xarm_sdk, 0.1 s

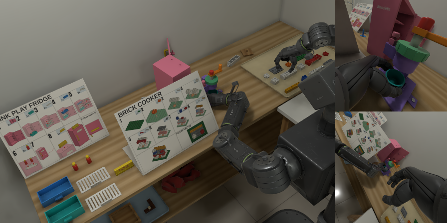R 405 -202 302, 0 0 -100, 90 43 0, 30, tips 12 18 104, 20 60 105, 5 61 105, -8 34 55, -18 33 50. L 699 -60 38, 77 -39 -51, -46 -89 0, 47, tips 13 -8 105, 20 -68 105, 6 -68 105, -8 -35 47, -18 -35 43. Base. Camera -292 710 1178, 63 -32 -70, -54 -84 -10
right.set_servo_cartesian([404.9, -201.9, 302.4, -179.9, 0.2, 115.3])
right.set_gripper_position(313)
right.move_thumb(12.5, 18.1, 104.3)
right.move_index(19.7, 60.3, 105.4)
right.move_middle(4.9, 60.5, 105.4)
right.move_ring(-8.0, 33.8, 55.0)
right.move_little(-17.7, 32.6, 49.9)
left.set_servo_cartesian([698.5, -59.7, 37.7, -179.7, -59.4, -27.4])
left.set_gripper_position(495)
left.move_thumb(13.1, -8.2, 104.6)
left.move_index(20.1, -67.7, 105.4)
left.move_middle(5.5, -67.8, 105.4)
left.move_ring(-8.4, -35.0, 47.1)
left.move_little(-18.3, -34.7, 42.9)
base.move(0.0, 0.0, 0.0)

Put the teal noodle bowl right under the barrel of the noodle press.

right.set_servo_cartesian([404.9, -201.8, 302.6, -179.9, 0.3, 115.3])
right.set_gripper_position(318)
right.move_thumb(12.5, 18.1, 104.7)
right.move_index(19.6, 60.8, 105.3)
right.move_ring(-8.0, 33.8, 55.1)
right.move_little(-17.5, 32.6, 50.0)
left.set_servo_cartesian([709.0, -59.6, 37.1, -179.8, -59.3, -27.4])
left.set_gripper_position(337)
left.move_thumb(13.8, -18.0, 103.8)
left.move_index(19.9, -62.8, 105.3)
left.move_middle(5.4, -63.5, 104.6)
left.move_ring(-8.6, -34.8, 47.2)
left.move_little(-17.9, -34.8, 42.9)
base.move(0.0, -0.1, 0.0)
